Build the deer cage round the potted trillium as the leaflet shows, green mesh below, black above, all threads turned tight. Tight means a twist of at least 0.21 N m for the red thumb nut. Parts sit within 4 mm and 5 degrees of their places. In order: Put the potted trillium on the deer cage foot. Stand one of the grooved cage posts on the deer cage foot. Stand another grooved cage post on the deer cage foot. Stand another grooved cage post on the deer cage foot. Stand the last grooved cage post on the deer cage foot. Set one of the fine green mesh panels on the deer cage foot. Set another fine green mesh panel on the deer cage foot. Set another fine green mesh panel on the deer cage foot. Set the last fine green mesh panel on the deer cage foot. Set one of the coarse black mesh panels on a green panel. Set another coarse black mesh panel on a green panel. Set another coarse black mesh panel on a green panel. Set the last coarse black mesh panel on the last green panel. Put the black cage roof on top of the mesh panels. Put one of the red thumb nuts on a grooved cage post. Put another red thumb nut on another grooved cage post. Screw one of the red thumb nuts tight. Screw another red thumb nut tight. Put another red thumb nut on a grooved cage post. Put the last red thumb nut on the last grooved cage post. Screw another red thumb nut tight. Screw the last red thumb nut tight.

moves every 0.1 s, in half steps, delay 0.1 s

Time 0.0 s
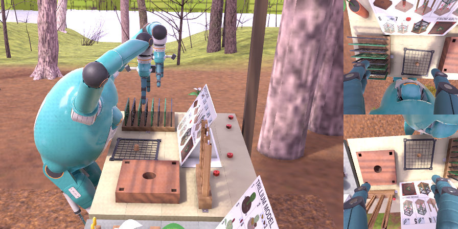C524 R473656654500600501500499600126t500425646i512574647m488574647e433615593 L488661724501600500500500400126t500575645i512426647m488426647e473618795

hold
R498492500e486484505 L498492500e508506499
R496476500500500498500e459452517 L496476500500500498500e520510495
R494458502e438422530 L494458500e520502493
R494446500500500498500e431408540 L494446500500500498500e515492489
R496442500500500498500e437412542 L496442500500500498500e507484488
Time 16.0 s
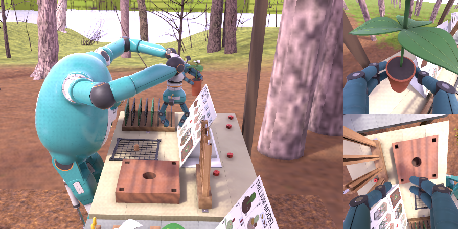C524 R505670614500600500401500511038t500472646i512527647m488527647e442628577 L537682779561550438429500430050t500534645i512466646m488467646e432648842

hold
B499498502
B498494504
B496489507
B495485510
B494481513
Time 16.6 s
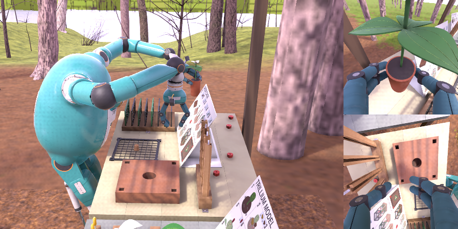C524 R505670613500600500400500510038t500472646i512527647m488527647e443628575 L534683778562550439430500429050t500534645i512466646m488467646e429648839

B493477516
R500500498 B491474518
B490471520
B490469522
B489467523
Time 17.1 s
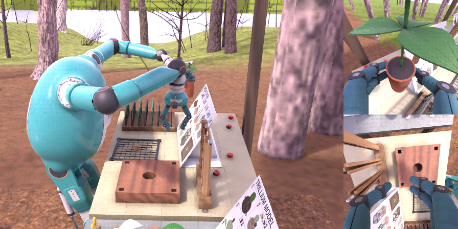C524 R507669606500600500400500503038t500472646i512527647m488527647e447628565 L525682773566550443435500424050t500534645i512466646m488467646e417648828

B488465524
B488463525
B488462526
B488463526
B488463526
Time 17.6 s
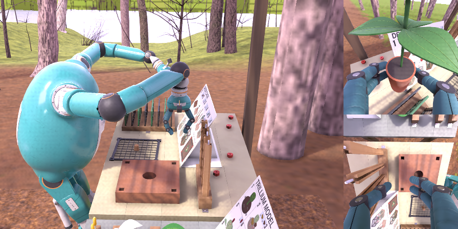C524 R509669597500600500400500493038t500472646i512527647m488527647e454628551 L511682765571550450442500418050t500534645i512466646m488467646e399648810

B489464525
B489466524
B489468523
B490470521
B491472519
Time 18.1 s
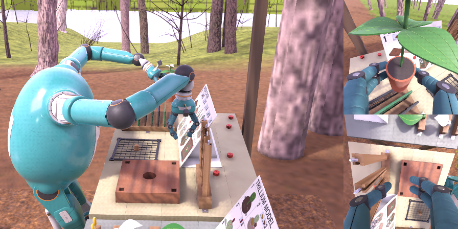C524 R513670589500600500401500484038t500472646i512527647m488527647e462628537 L499682756575550457450500413050t500534645i512466646m488467646e383648790

B492476516
B493479514
B494483512
B496487509
B497492506
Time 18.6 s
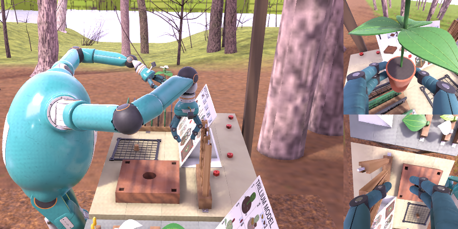C524 R516670583500600500402500478038t500472646i512527647m488527647e468628529 L492682750577550461455500411050t500534645i512466646m488467646e373648776

B498496503
hold
hold
hold
hold
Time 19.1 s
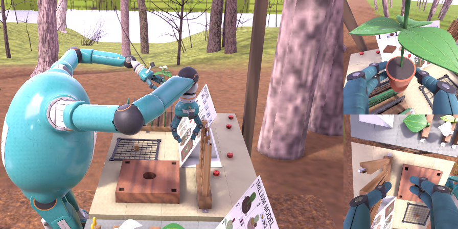C524 R516669583500600500403500478038t500472646i512527647m488527647e469628527 L491682749578550462456500410050t500534645i512466646m488467646e372648774

hold
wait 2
E497500
E479501
E450504
E425506
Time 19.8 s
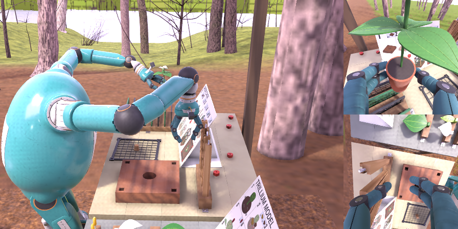C524 R516670583500600500403500478038t500472646i512527647m488527647e469628527 L491682749578550462456500410050t500534645i512466646m488467646e372648774

E416507
E429506
hold
hold
hold
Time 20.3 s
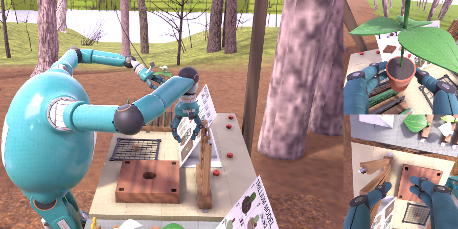C524 R516670583500600500403500478038t500472646i512527647m488527647e469628527 L491682749578550462456500410050t500534645i512466646m488467646e372648774

hold
hold
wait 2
L497500470500502500500
L495502436500506500500
L490504405502510502500
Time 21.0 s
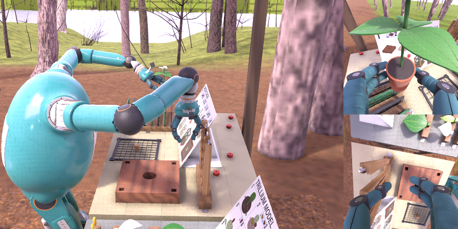C524 R516669583500600500403500478038t500472646i512527647m488527647e469628527 L491683746577550461455500411050t500534645i512466646m488467646e372648773

L488506383502514502500
L487506373500518502500
L489508368500520502500
L489510370500520502500
L489510370500522502500
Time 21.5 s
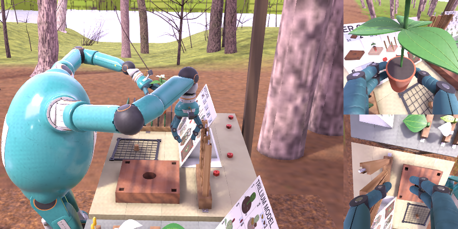C524 R516669583500600500403500478038t500472646i512527647m488527647e469628527 L488685715571552452443500418050t500534645i512466646m488467646e379648773

L489510370500522500500
L489510372500522500500e577534481
L489512370500524500500e584538473
L489512372500522500500e587544465
L489514370498522500500e590548454
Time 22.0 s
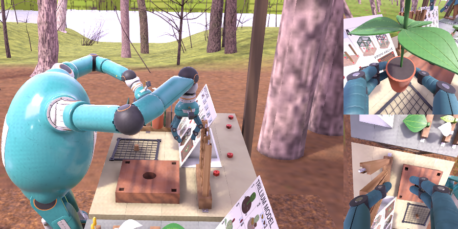C524 R516669583500600500403500478038t500472646i512527647m488527647e469628527 L485688679559552438428500431050t500534645i512466646m488467646e399657769

L491516372498522500500
L491516374500522500500
L491520374500520498500
L491524372498518498500
L494528376498518498500t500477493i500518497m500518496
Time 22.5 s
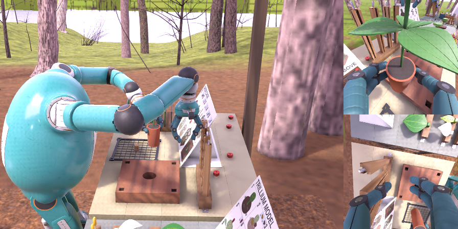C524 R516669583500600500403500478038t500472646i512527647m488527647e469628527 L483693643545552427415500447050t500534645i512466646m488467646e424670752

L494532386498516498500e555536415
L494536402498512500500e542534422
L495532436498506500500e522528448
L498526472
L499518494500500498500
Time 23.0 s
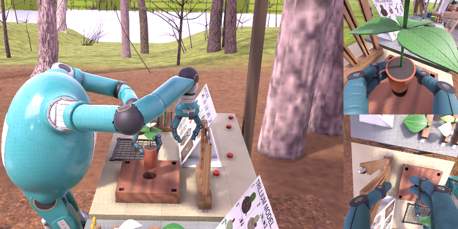C524 R516670583500600500403500478038t500472646i512527647m488527647e469628527 L481703614536550421409500458050t500533645i512466647m488466646e437681731

L500512500
L500506502
hold
hold
L500500500
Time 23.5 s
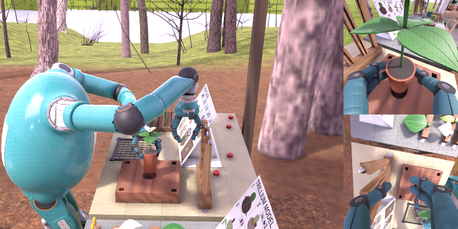C524 R516670583500600500403500478038t500472646i512527647m488527647e469628527 L481706614536550421409500458050t500533645i512466647m488466646e437683730

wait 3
L498514504500502502500
L498530504500502504500
L498532504
L498528502500500502500
L500524502
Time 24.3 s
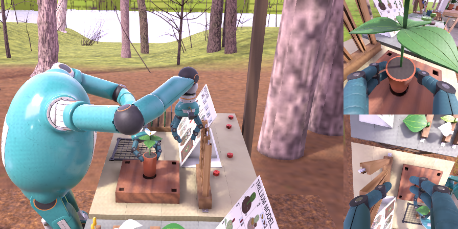C524 R516670583500600500403500478038t500472646i512527647m488527647e469628527 L481711614535551421409499459050t500533645i512466647m488466646e436685730

L500516500
L500510500
hold
hold
L500500500
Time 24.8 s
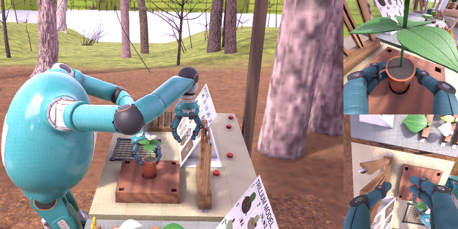C524 R516669583500600500403500478038t500472646i512527647m488527647e469628527 L481715614534551421409498459050t500533645i512466647m488466646e435687730

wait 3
L500518500
L500538500
L498538500
L498524500
L500512500
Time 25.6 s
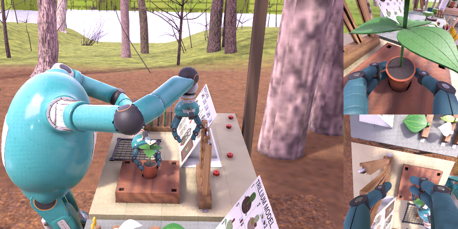C524 R516670583500600500403500478038t500472646i512527647m488527647e469628527 L481722614534551421409498459050t500533645i512466647m488466646e433690729

hold
L500506500
hold
R502498504 Lt500483496i500514498m500514498
R516490521500504500500 Lt500494499i500505500m500505500
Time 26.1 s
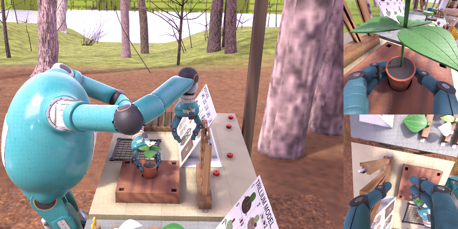C524 R516670583500600500403500478038t500472646i512527647m488527647e469628527 L481722614534551421409499459050t500534645i512466647m488466646e433691729

R532478541500508500500 L502504500t500501500i500499500m500499500
R550470564500516500500 L502502502t500502500i500498500m500498500
R563466583500522500500 Lt500503500i500497500m500497500
R570470592500524500500e551476608 L500498500t500503500i500496500m500496500
R568480589500522498500e539472609 L498494504t500511500i500489500m500489500
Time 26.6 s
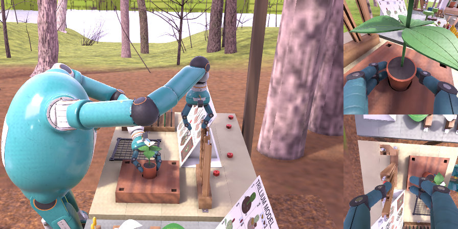C524 R528663599499600500400499491038t500472646i512527647m488527647e480628542 L481723614534551421409498459057t500537645i512464647m488464647e433691729

R554492570500516496500 L490480523t500511500m500491500
R536504549500510498500 L480466546502500500500t500495500i500506499m500506500
R520516524 L473458566506500503500t500488500i500511499m500512500
R507518507500502498500 L469452583512500505500t500488500
R502514500 L468462601523500510500t500488500i500512500m500512500
